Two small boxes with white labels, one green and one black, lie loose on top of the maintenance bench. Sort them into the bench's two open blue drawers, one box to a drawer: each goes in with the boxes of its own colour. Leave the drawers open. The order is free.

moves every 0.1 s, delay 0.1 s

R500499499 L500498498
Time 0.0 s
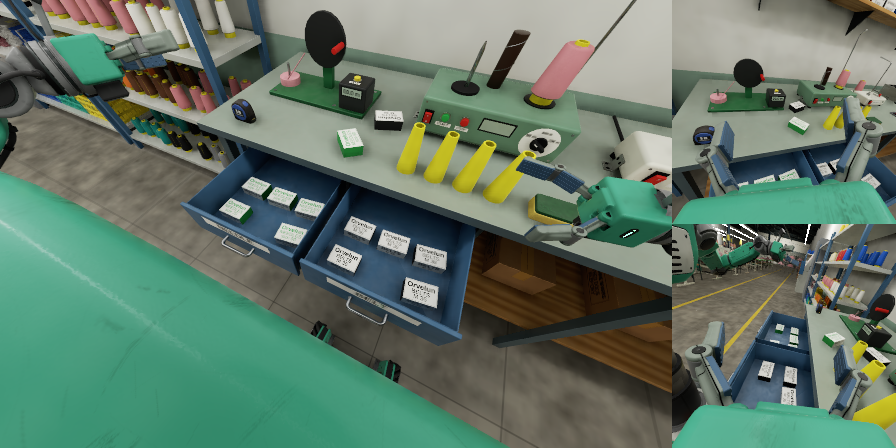C556 R568560305406507534534501594116e645502227 L430537365571507570567461437116e352572263

B504497500
B514488500
R502499499 B526478500
B533471500
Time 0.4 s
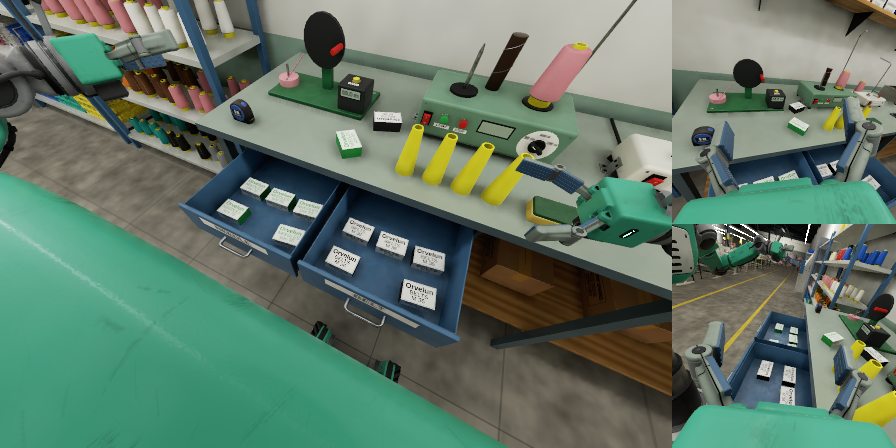C556 R569559305406508534534501594116e646502226 L431537365571507570566460437116e353572262

B532472500
B523479500
B511491500
L491500499
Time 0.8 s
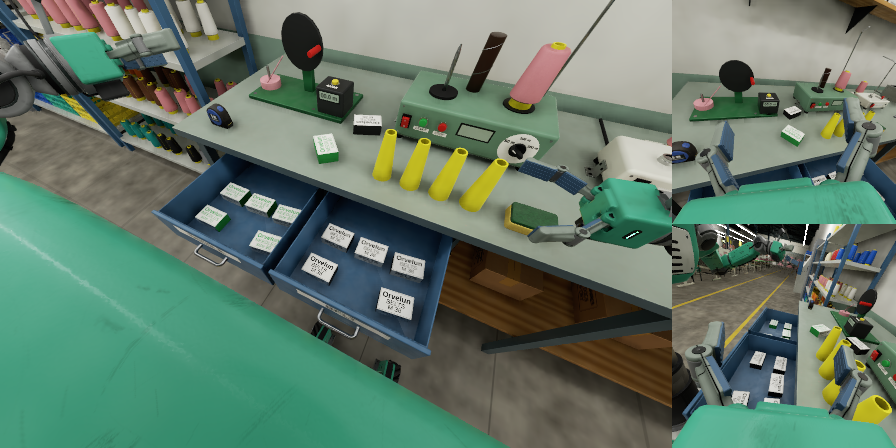C556 R569560305406506533534502594116e642502226 L430536364571508570567462436116e349571263

hold
R492497502
hold
hold
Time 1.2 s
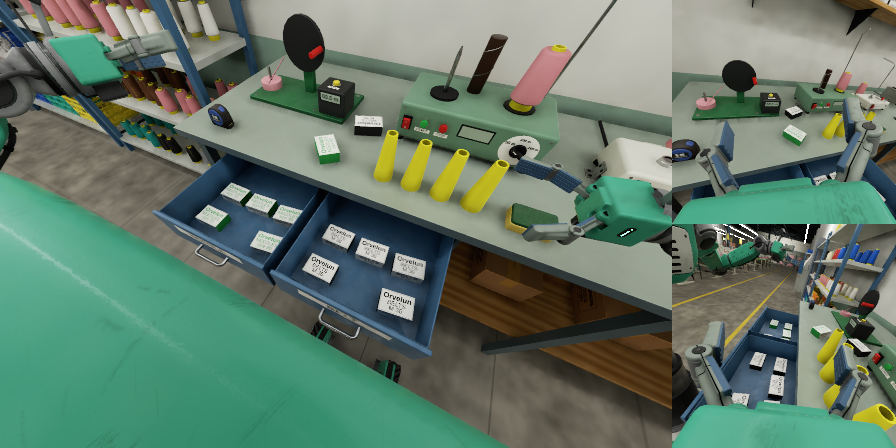C556 R568560305406508533534501594116e645502227 L429537365571507570567460437116e352572263

hold
hold
hold
hold
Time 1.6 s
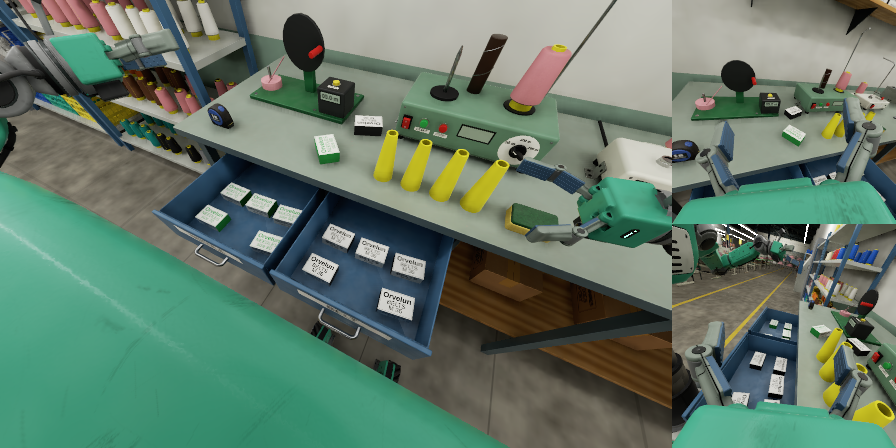C556 R569560305406507534534501594116e645502226 L430536365571507570567461437116e352572263

L501499500
L505504503498498502500
L512509506496495504500
L520516512494493506500
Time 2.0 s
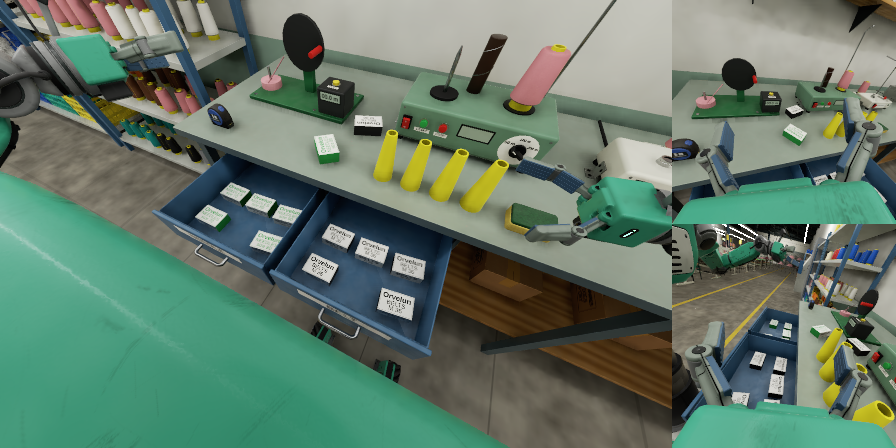C556 R568560305406507533534501594116e645502227 L431538366569510571569461439116e352571264

L525520516493491507500
L531525520491489508500
L535526521490488509500
L538526519490487509500
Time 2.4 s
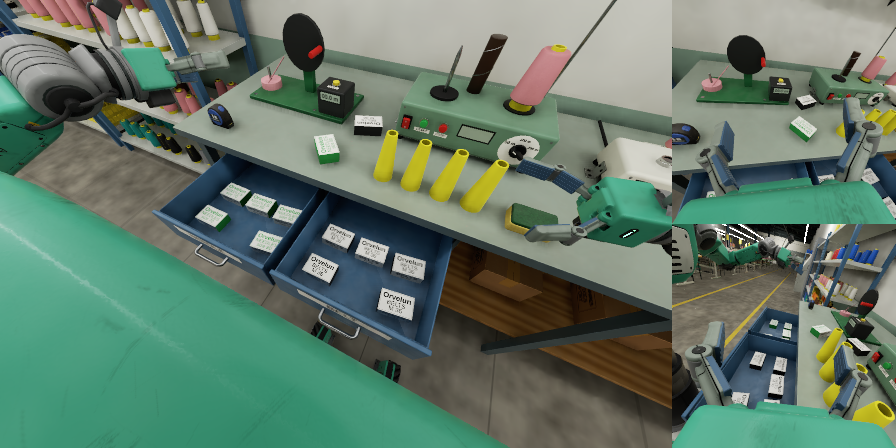C556 R568560305406507534534501594116e645502227 L442548373558525578579462453116e350563276

L539526515490488509500
L538524507491488509500
L535523501492488509500
L536523496492488509475e549417564
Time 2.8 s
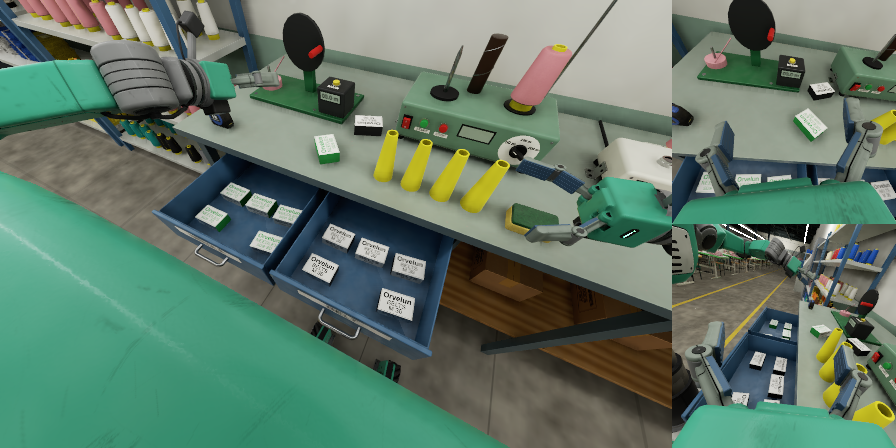C556 R568560305406507534534501594116e645502226 L458559379540541582590468472116e355540303

L537526493490488509500
L538528492489488509500
L536526494489488509500
L535526497489488510500
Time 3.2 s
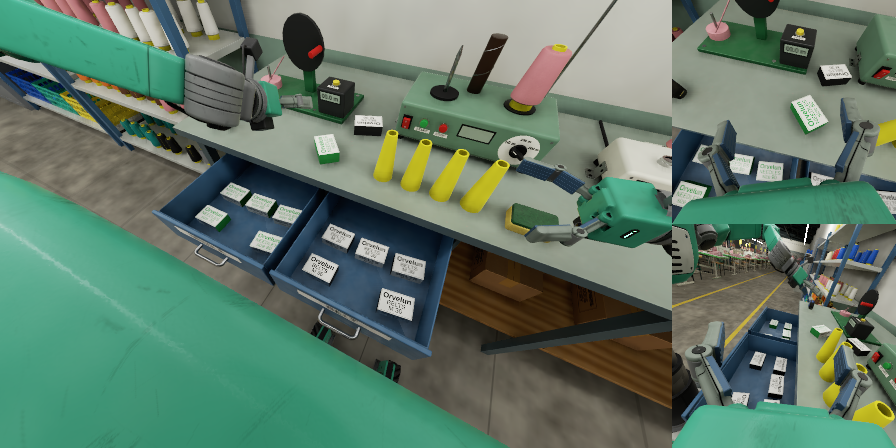C556 R568560305406507533534501594116e645502226 L472570377520556580597477492104e378511328

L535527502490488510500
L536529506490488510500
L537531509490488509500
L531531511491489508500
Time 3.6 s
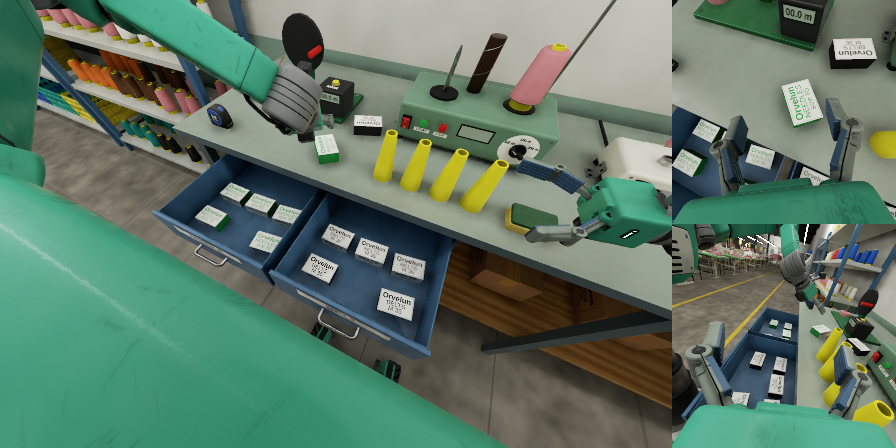C556 R568560305406507533534501594116e644502226 L486583379498569573599491512091e410503342

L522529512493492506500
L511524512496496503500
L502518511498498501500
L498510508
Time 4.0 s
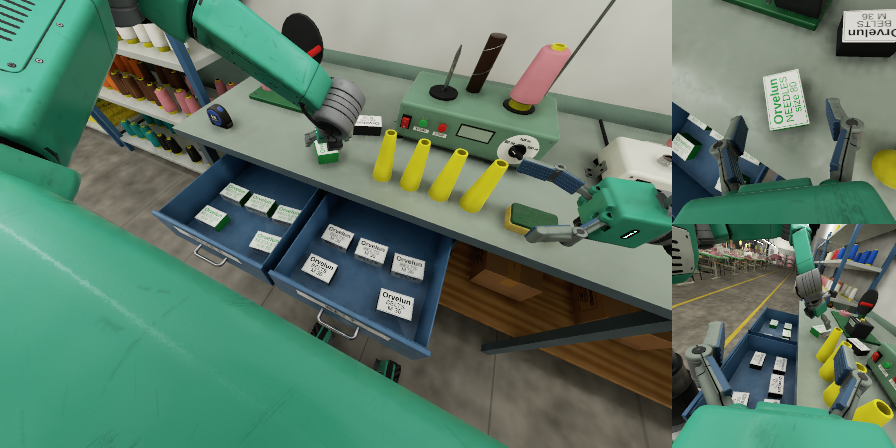C556 R568560305406507533534501594116e644502226 L495594385485574565597500522091e430508347

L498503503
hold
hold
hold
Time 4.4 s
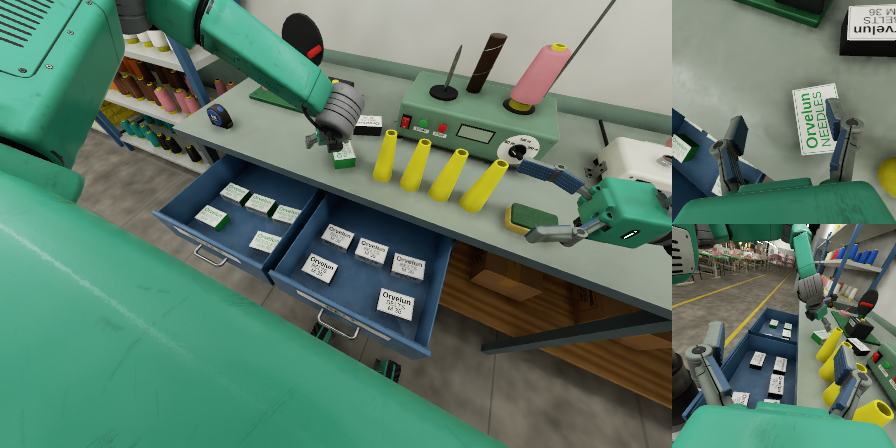C556 R568560305406507533534501594116e644502226 L494596386485574565597500523091e431510348

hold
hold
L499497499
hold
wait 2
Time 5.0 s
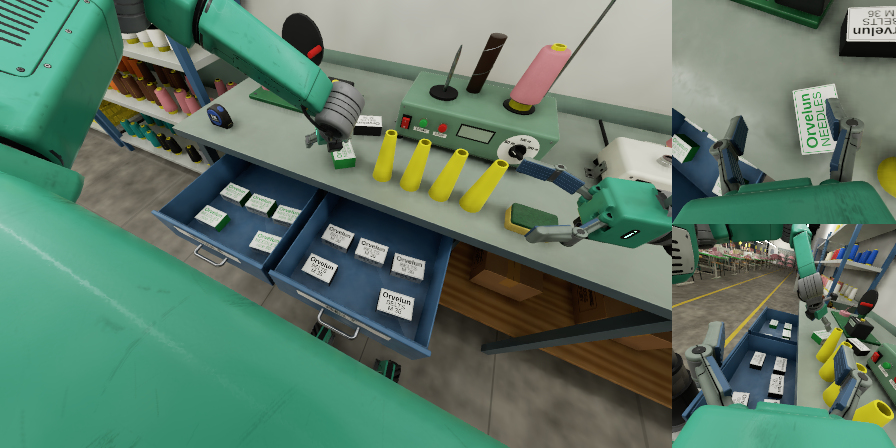C556 R568560305406507533534501594116e644502226 L494596386485574565597500522091e431509347

L507497501500501500500
L515497504
L520506505500501500500
L520517505500502500500
L515524503
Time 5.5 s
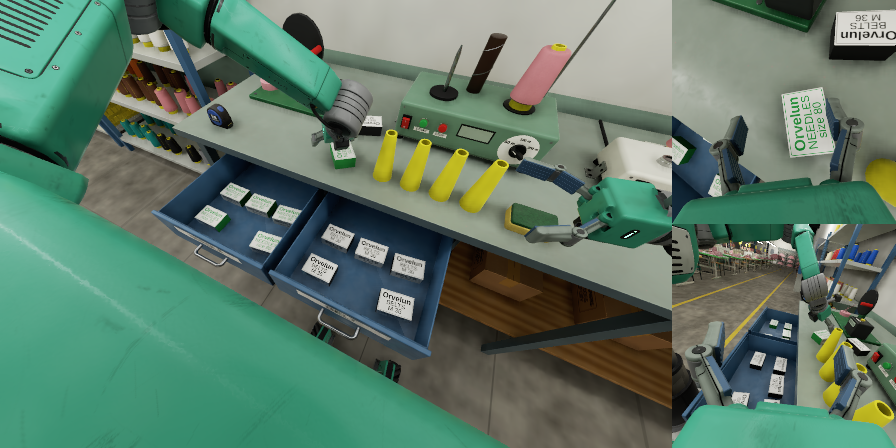C556 R568560305406507533534501594116e644502226 L500597388485574565598500521091e436510348

L509523502
L504518501501501499500
L502512500
hold
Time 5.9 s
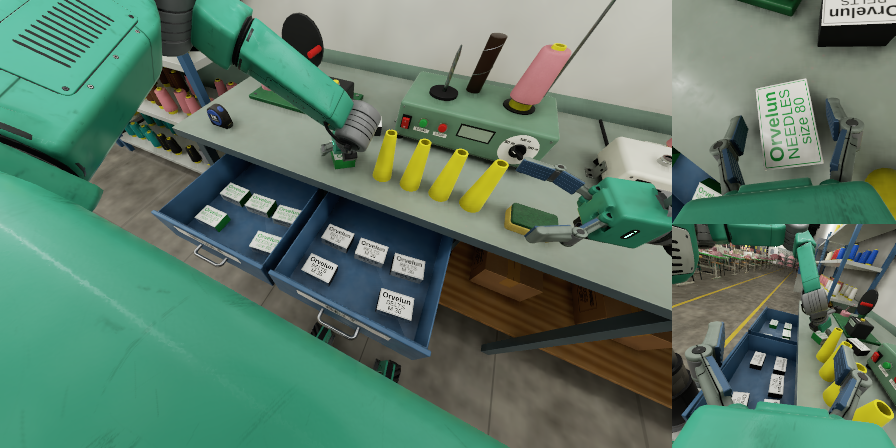C556 R568560305406507533534501594116e644502226 L504606389487574566598500520091e442517349

hold
hold
L499499499500500500464
hold
hold
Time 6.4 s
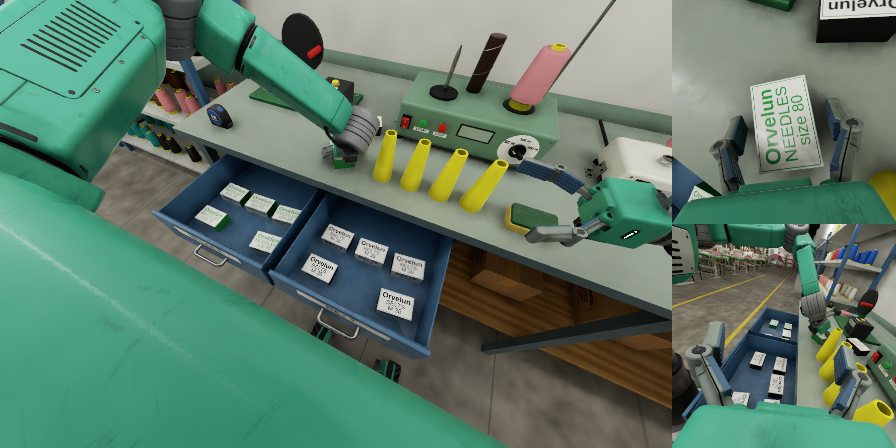C556 R568560305406507533534501594116e644502226 L505608389487574566598500519091e442518349

hold
hold
hold
hold
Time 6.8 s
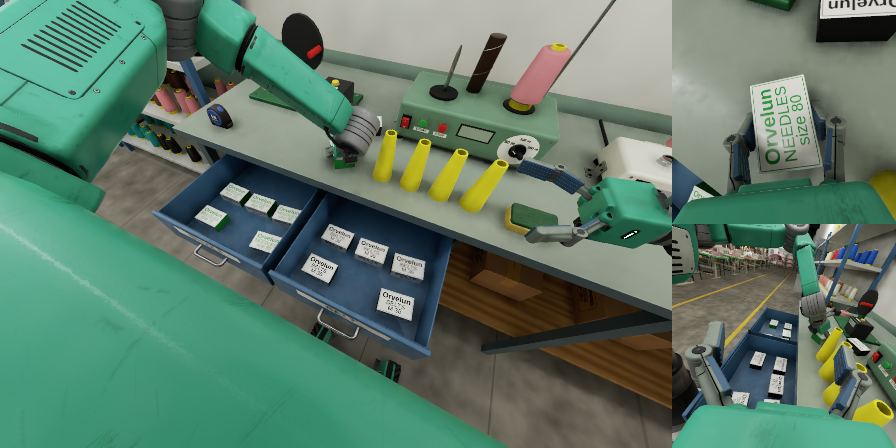C556 R568560305406507533534501594116e644502226 L505608389487574566598500519058e442518349

L499498500500500500495
hold
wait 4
L495492497500498500500
L490485495500496500500
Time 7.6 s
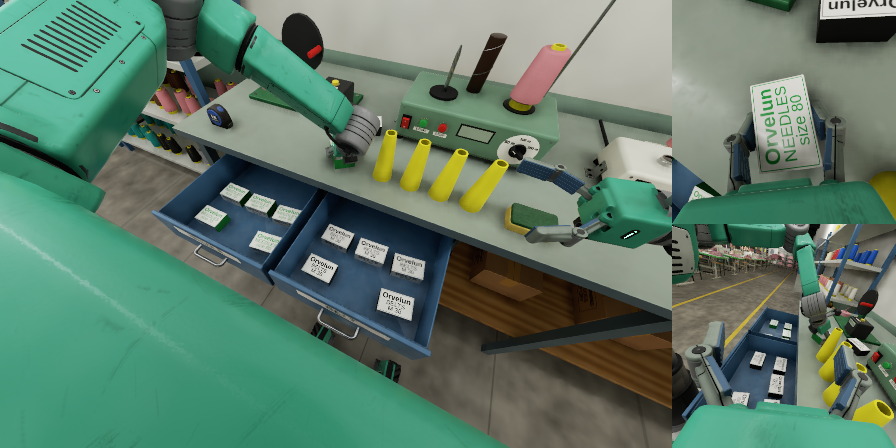C556 R568560305406507533534501594116e644502226 L505608389487574566598500519058e442518349

L484476492500494500500
L477471490500492500500
L467470485500489500500
L458473482500487500500
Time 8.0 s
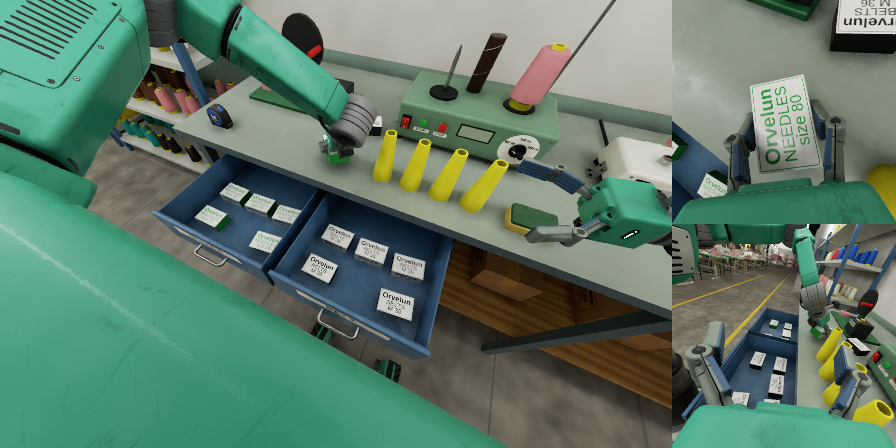C556 R568560305406507533534501594116e644502226 L499600386482574565596500527058e437512348

L452482479500486500500
L449492478500486500500
L447501477500486501500
L447505476499487501500
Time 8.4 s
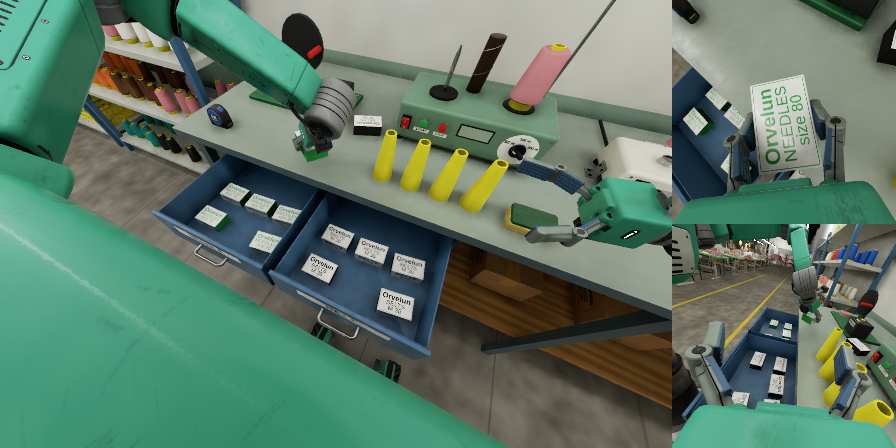C556 R568560305406507533534501594116e644502226 L481592378471574561590499544058e424507346

L448506476499487500500
L448507476500487500500
L449511477500487501500
L451516478500487501500
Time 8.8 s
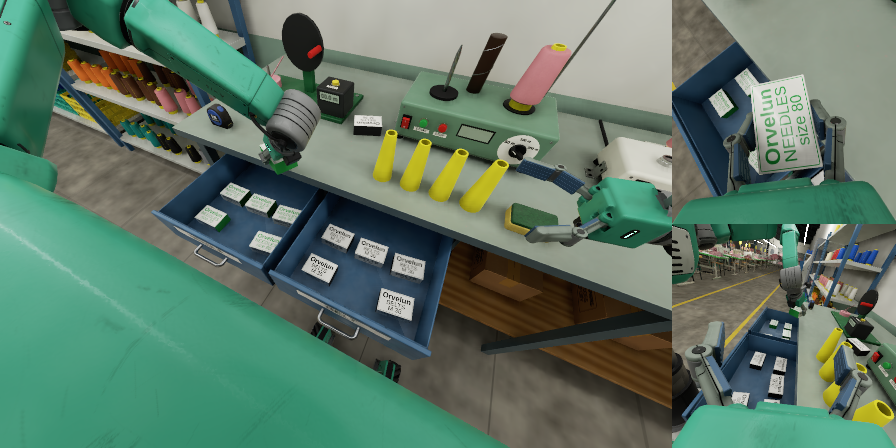C556 R568560305406507533534501594116e644502226 L460595369461575554581499559058e410508344

L454523479500487501500
L456530480500486500500
L461536482500487500500
L465539483500487500500
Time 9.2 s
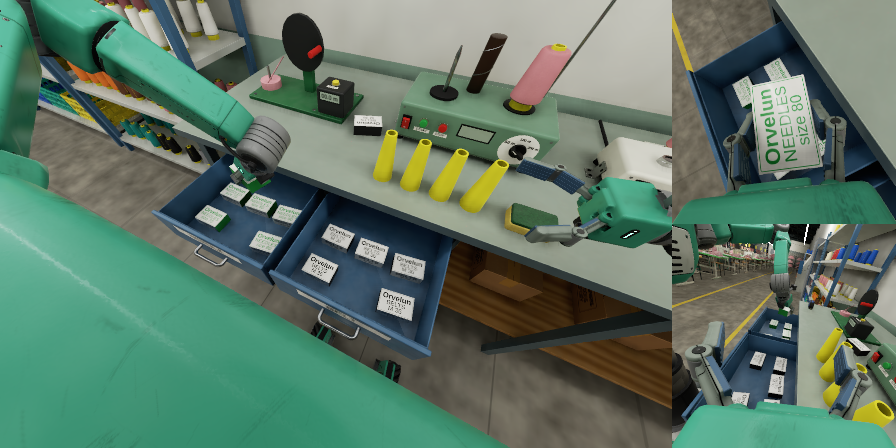C556 R568560305406507533534501594116e644502226 L441604360452574546569499573058e399515342

L469541484500488500500
L470541485500488500500
L472538486500489500500
L476533487499491500500
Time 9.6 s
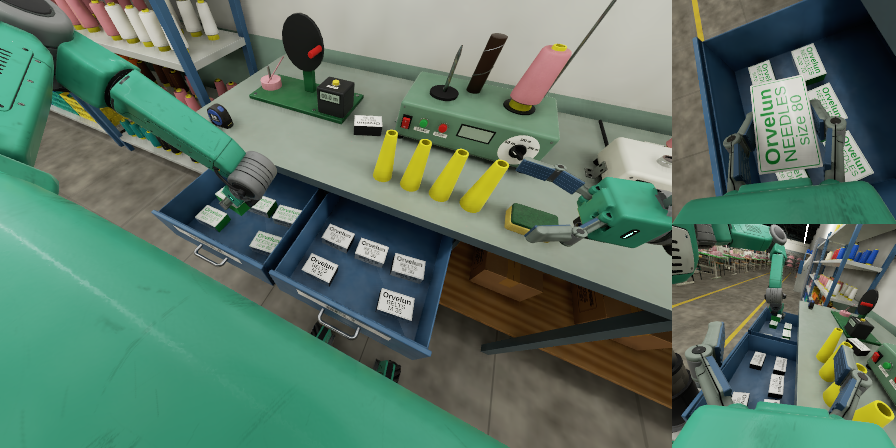C556 R568560305406507534534501594116e644502226 L428622354444574537555500584058e395525342

L481526490500493500500
L487518492500495500500
L493509496500497500500
hold
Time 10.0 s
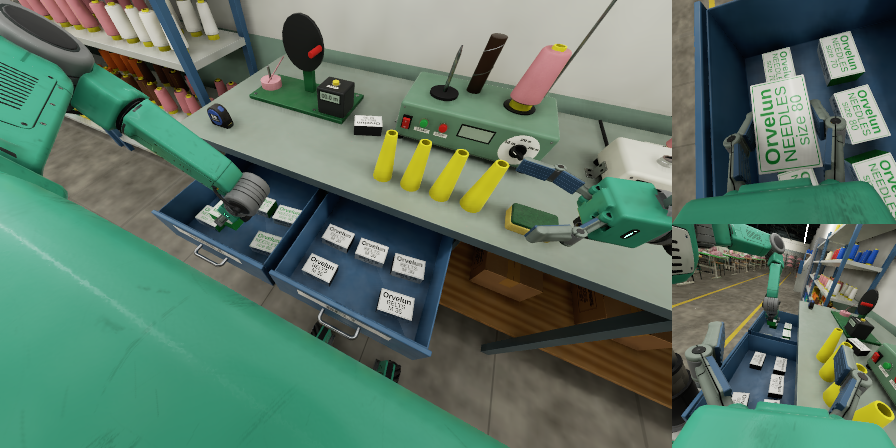C556 R568560305406507533534501594116e644502226 L420634350440574530545500589058e394532341

hold
L501497499
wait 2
L501498499
L502498499
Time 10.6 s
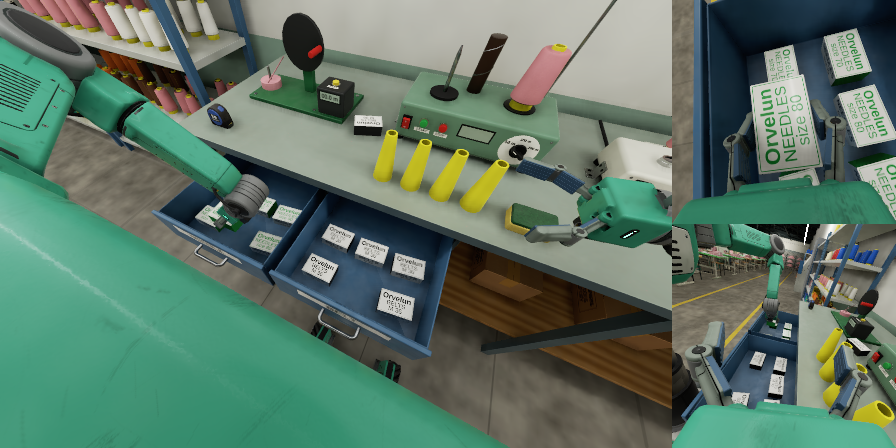C556 R568560305406507533534501594116e644502226 L419635350440574529544500590058e394533341

hold
hold
hold
L500508499
L500519499e504516502
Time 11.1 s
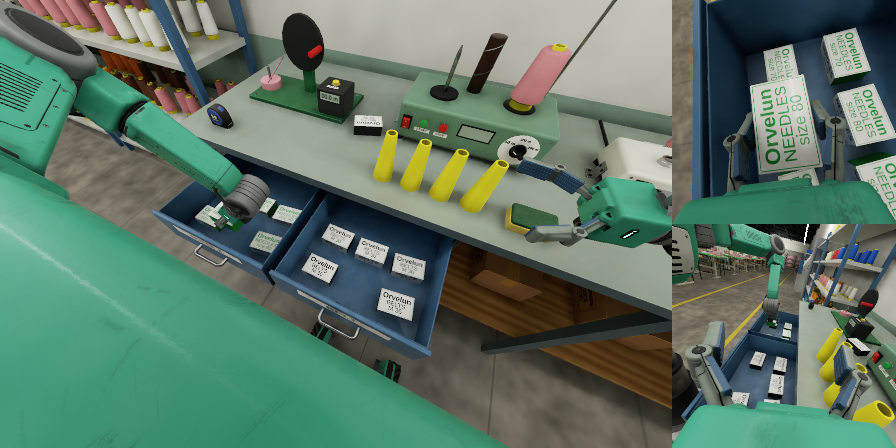C556 R568560305406507533534501594116e644502226 L420635350440574530544500590058e394533342

L500530499e504529501
L499536499500500499500e504534499
L499535499e504530499
L500527500e504525498
